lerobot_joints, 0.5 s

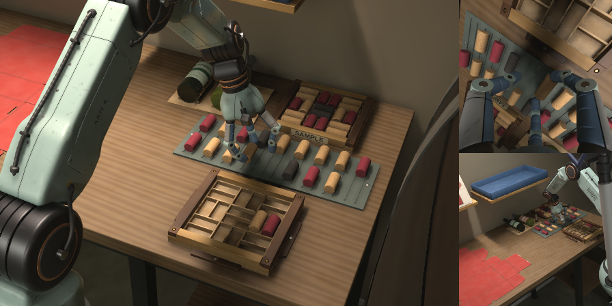R joints 13 40 87 -26 48 -76, 528 -216 65, -5 -34 -94, 15 93 -35, 56, tips 0 -35 147, 31 18 147, -31 19 147. Torso joints 292. Base. Camera -543 -395 915, 76 17 -62, 24 -97 3
{"j1.pos": 13.1, "j2.pos": 39.9, "j3.pos": 86.6, "j4.pos": -25.5, "j5.pos": 48.2, "j6.pos": -76.3, "grip.pos": 39, "thumb_x.pos": 0.0, "thumb_y.pos": -35.0, "thumb_z.pos": 146.5, "index_x.pos": 31.4, "index_y.pos": 18.1, "index_z.pos": 147.2, "middle_x.pos": -31.3, "middle_y.pos": 18.8, "middle_z.pos": 146.9, "t1.pos": 292.3, "forward.pos": 0.0, "left.pos": 0.0, "turn_left.pos": 0.0}

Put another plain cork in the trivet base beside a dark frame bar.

{"j1.pos": 14.2, "j2.pos": 28.2, "j3.pos": 109.6, "j4.pos": -31.1, "j5.pos": 38.1, "j6.pos": -69.5, "grip.pos": 36, "thumb_x.pos": 0.0, "thumb_y.pos": -35.3, "thumb_z.pos": 146.6, "index_x.pos": 28.9, "index_y.pos": 18.0, "index_z.pos": 146.5, "middle_x.pos": -28.0, "middle_y.pos": 16.6, "middle_z.pos": 146.6, "t1.pos": 292.3, "forward.pos": 0.0, "left.pos": -0.2, "turn_left.pos": 0.0}
